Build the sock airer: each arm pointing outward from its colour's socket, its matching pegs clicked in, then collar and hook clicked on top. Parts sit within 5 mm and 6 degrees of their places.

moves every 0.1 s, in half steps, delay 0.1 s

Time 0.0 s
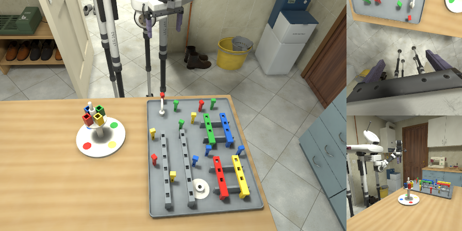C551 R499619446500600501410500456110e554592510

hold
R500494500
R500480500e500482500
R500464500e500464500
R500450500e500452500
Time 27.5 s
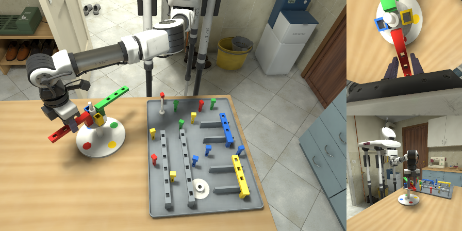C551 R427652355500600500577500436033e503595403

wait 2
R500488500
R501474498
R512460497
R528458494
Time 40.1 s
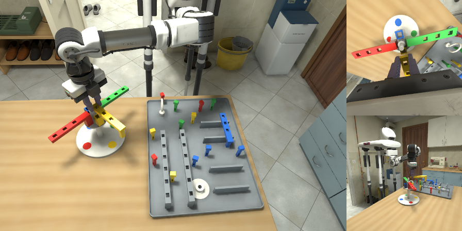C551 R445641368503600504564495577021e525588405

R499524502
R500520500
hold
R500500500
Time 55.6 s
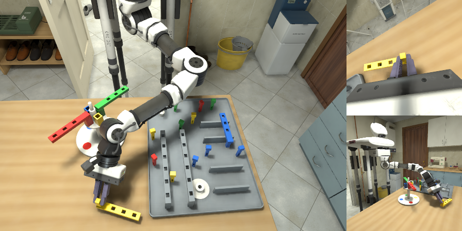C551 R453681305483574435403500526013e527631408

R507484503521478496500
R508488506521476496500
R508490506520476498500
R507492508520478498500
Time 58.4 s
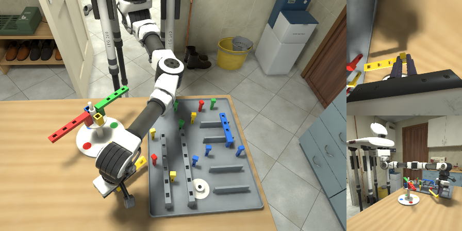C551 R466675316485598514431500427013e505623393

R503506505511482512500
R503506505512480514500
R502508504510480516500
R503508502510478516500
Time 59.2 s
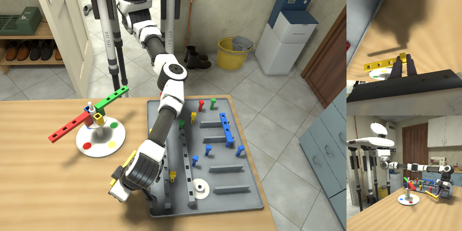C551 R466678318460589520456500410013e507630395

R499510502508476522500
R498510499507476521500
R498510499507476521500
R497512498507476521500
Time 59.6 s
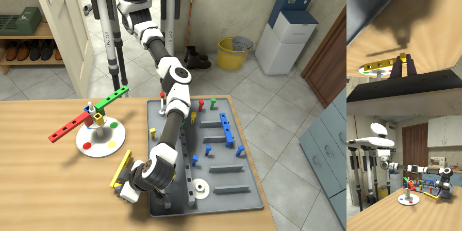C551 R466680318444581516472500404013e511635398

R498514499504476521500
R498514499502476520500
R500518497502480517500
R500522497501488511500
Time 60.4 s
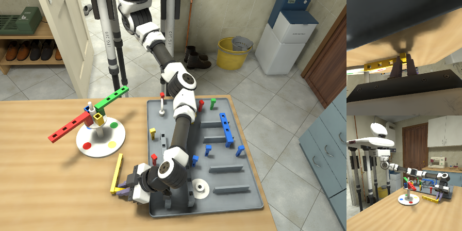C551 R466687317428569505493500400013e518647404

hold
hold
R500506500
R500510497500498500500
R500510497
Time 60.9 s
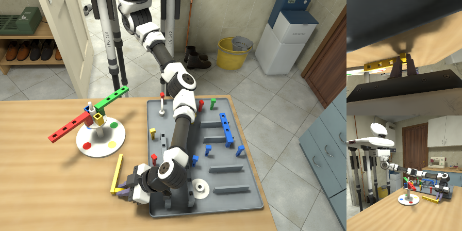C551 R465688317428570505493500400013e517648404

hold
hold
R500504500
R500502500501500498515
hold
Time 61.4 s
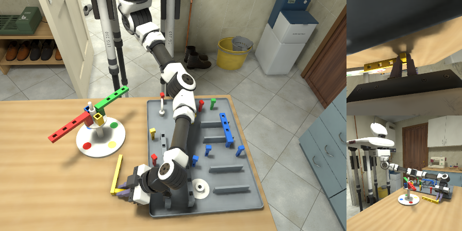C551 R465689317428569505494500400013e517648404

hold
R500500500
hold
hold
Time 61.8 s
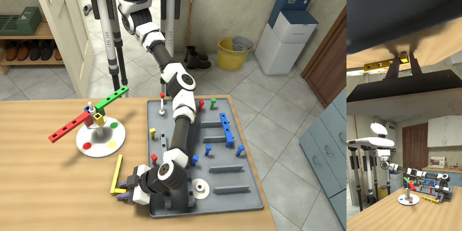C551 R465689317428569505494501400028e517648404

hold
R508492499
R517484498
R524478499498500496500
R521478499499500492500
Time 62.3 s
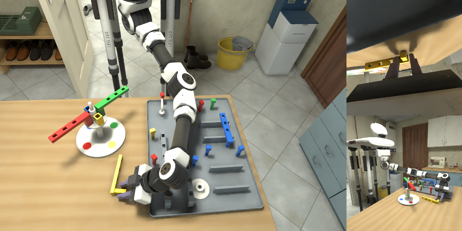C551 R467687317428569505494500400028e517647404

R514482501500500490500
R507488501500500490500
R502494501499500489500
R498494499499500489500
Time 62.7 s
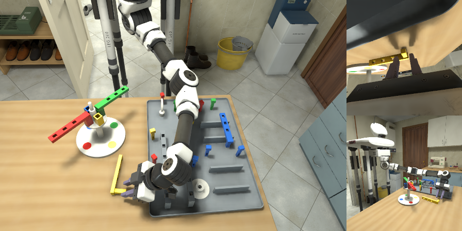C551 R470683317433574504494500400028e519643404

R498496499498500486500
R497496500500500484500
R496496502500500484500
R497496500499500482500
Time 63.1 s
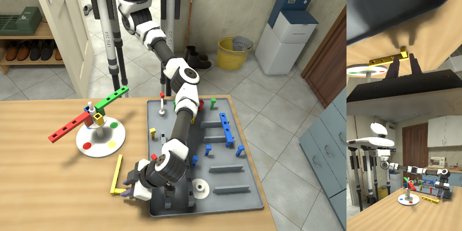C551 R470683317440580504494500400028e520640404

R496496499499500479500
R493496499499500476500
R492496501499500476500
R494496501497500475500
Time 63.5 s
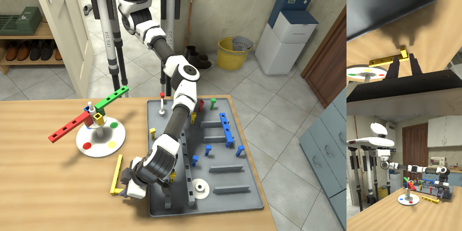C551 R469682317453588503494500400028e519636402

R494498501497500475500
R493498499498500473500
R493498499500500474500
R492496501500500474500
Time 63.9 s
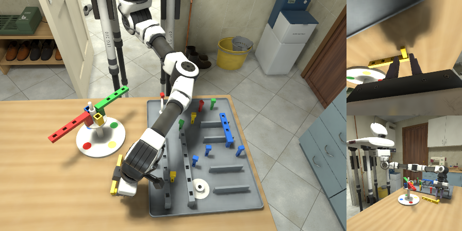C551 R468681317469595502494500400028e518631400

R493496502498500473500
R492496501498502473500e479482488
R493496499497500475500
R492498501497500475500
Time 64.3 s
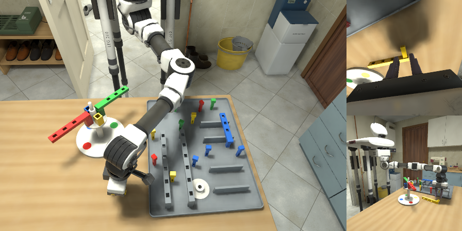C551 R467680317488599501493500400028e514626398

R494498501498500473500
R493496499500500474500
R493496499500500474500
R493496499498500473500
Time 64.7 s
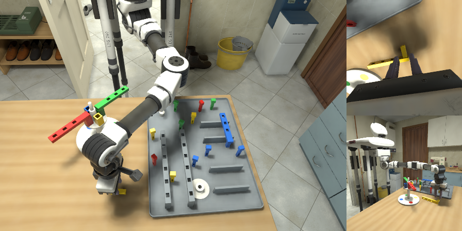C551 R465680317506600500494500400028e508622395

R493496502498500473500
R492496501497500475500
R492496501497500475500
R492496501498500473500
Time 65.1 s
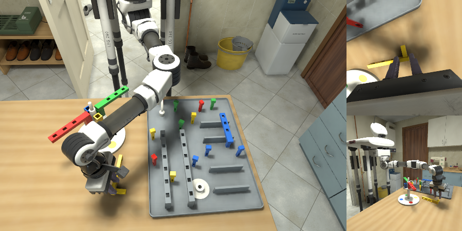C551 R464679317525597498493500400028e501618392

R492494501498500473500
R492494501500500474500
R493498502499500476500
R493498499499500476500
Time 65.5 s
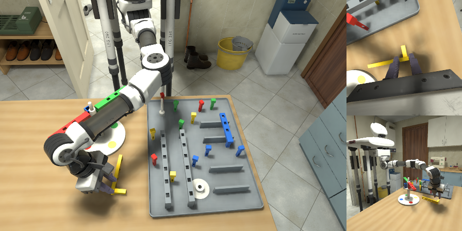C551 R462678317542591497493500400028e493616389

R493498499498500480500
R492500501500500484500
R496504502500500487500
R497508500500500490500
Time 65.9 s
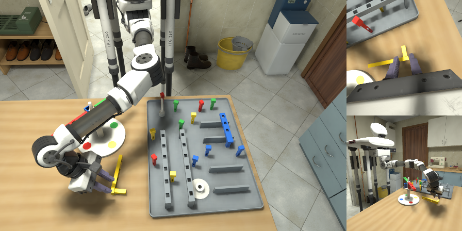C551 R461677317555583496493500400028e486615388

R506514499499500492500
R510516500
R510514500
R506508499
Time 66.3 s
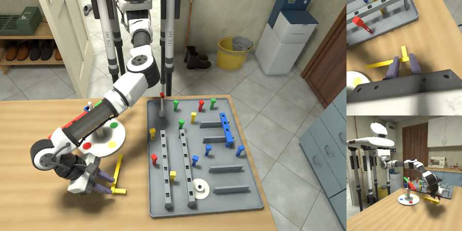C551 R461680317560580496493500400028e484617387

R501504498
R500502500
hold
hold
hold
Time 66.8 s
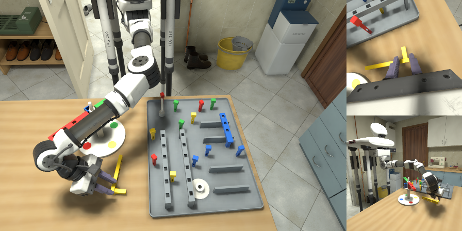C551 R462681317560580496493500400028e485617387

R507506498
R514512498
R522524497
R525530497500502500500
R522528497
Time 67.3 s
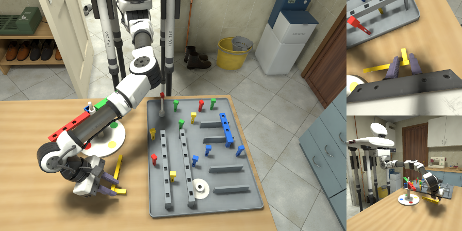C551 R464683317560580496493500400028e486618388

R514518498
R506508499
hold
hold
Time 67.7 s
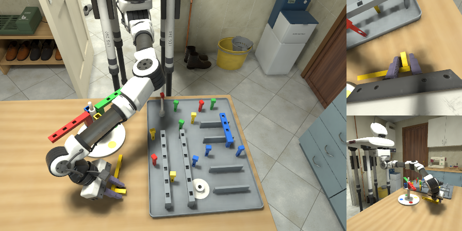C551 R468688317560580495492500400028e488620388

R500500500500500500472
hold
hold
hold
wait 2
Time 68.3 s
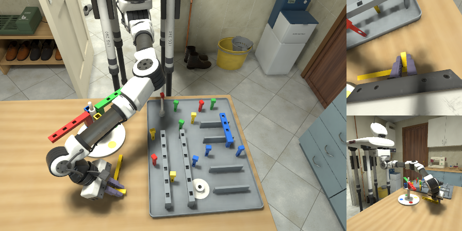C551 R468688317560580495492500400013e488620388

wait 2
R500490500
R500480500499500502500
R498474499498504509500
R498478499498508516500
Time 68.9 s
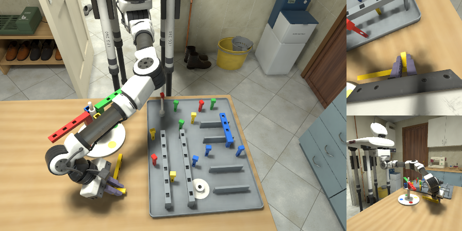C551 R468685317559581495492499400013e489619388

R496484499497512520500
R494488498495512522500
R494488498497512523500
R494488501497512526500
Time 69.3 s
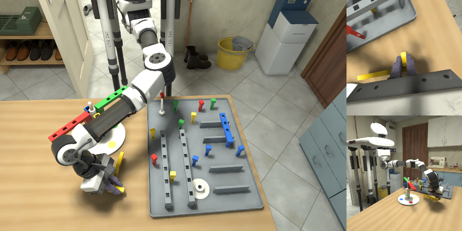C551 R467682316546588488485495401013e497616390

R494490501497514526500
R494492501498514524500e545510518
R494492501498512522500
R493492502498510522500
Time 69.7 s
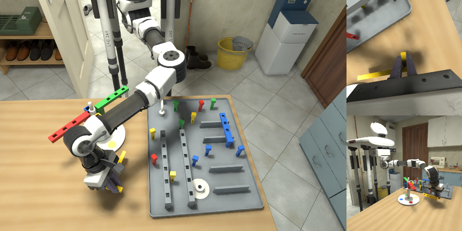C551 R465680317529594484477490403013e506616394

R495494503499510520500
R495492503499510520500
R493492505501510518500
R496494505502510517500
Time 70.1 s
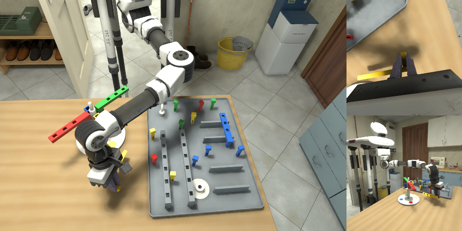C551 R464679317513597481471486405013e513618397

R496494505502508514500
R496496505502506514500
R495494506502506514500
R496496505502508514500
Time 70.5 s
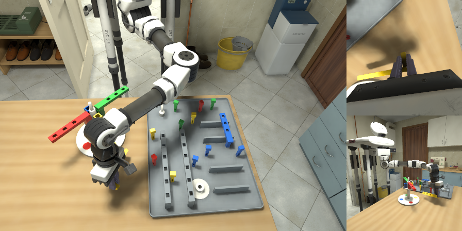C551 R463678318503598482468484407013e517620400

R496496505500508513500
R495498506500508513500
R497498507502506514500
R497498507502506514500
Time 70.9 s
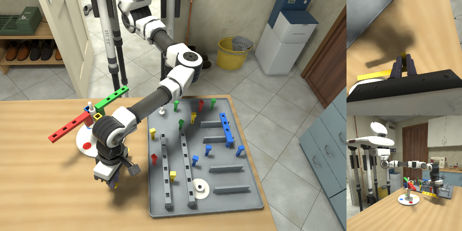C551 R462677319492598483464481409013e521622402

R494498508503508515500
R495500509503508515500
R494500511505510517500
R494500511503510518500
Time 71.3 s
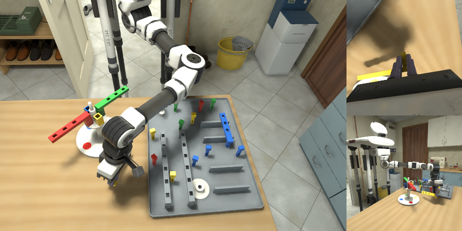C551 R461677321480597485462479410013e523626404

R494502511505510519500
R497502510505510519500
R495500509503510518500
R495502509505508517500
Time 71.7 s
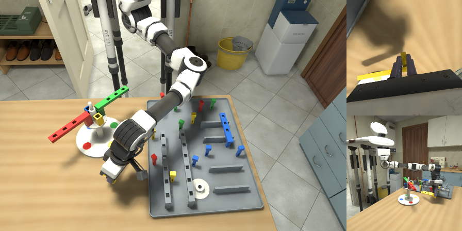C551 R460677323466594490458476412013e525630406

R494502511505508517500
R495502509505508517500
R497504507506510515500
R495504509506510515500
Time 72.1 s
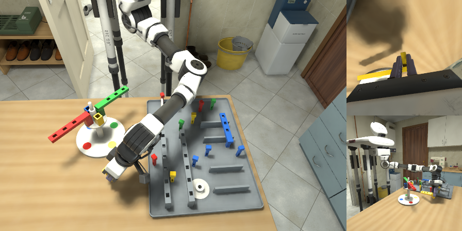C551 R459677325455589496456474414013e526635408

R495504509506510515500
R498504509508508516500
R495506509509510517500
R494506508508510519500
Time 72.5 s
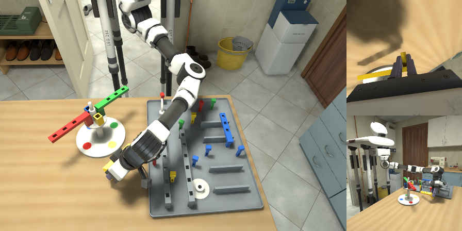C551 R458678327445584503453473416013e525638408

R494506508508510519500
R497506507508510519500
R497506507511512519500
R497508507512512520500
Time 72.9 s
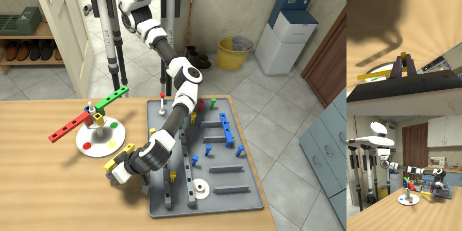C551 R457679329435575512451471418013e523643407

R497508507512512520500
R497510507512512520500e476522486
R497512507511512519500
R498514506510510516500
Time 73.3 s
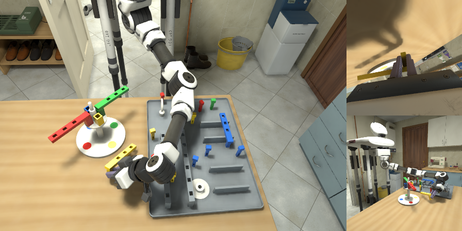C551 R457681330427565523449471419013e518646405

R499516504507506511500
R499520502
R500518500502502501500
R500510500
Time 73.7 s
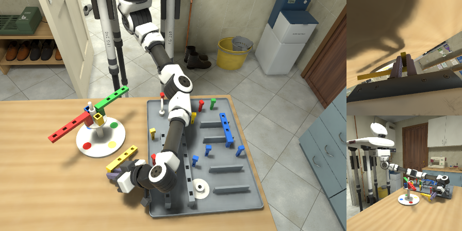C551 R456685331424557530447471420013e514649403

R500504500
R500502500
hold
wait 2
R500506500500498500500
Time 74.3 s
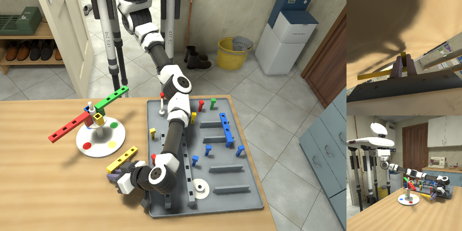C551 R456686331424557531447471421013e513649402

R502512501
R502510501
hold
hold
hold
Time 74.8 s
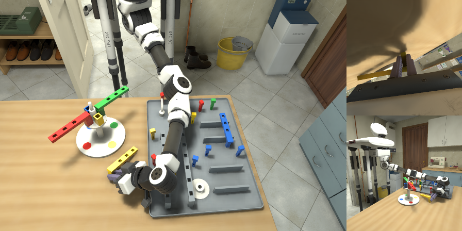C551 R456687331423557530447471420013e513650403

R500502500500500500515
hold
hold
hold
R500498500
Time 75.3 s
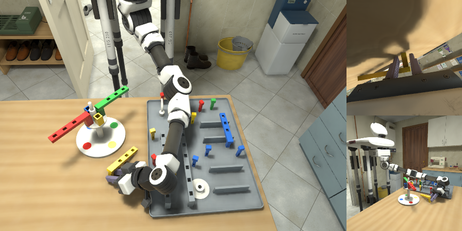C551 R456687331423557530447471420028e513650403

hold
hold
hold
R508494496
R519484492
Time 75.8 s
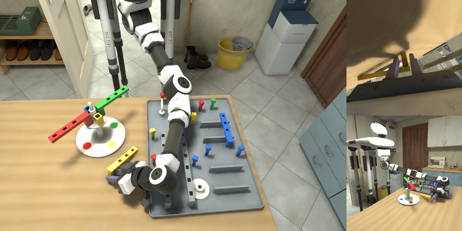C551 R456687331423557530447471420028e513650403

R534468489498498499500
R543454488500494497507
R535444495498484493500
R522442502497476490500
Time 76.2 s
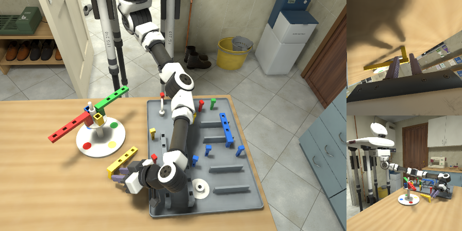C551 R464680329423558527449472419028e515646402

R512450507496472489500
R507456508497472488500
R502462507499470489500
R501462508500470490500
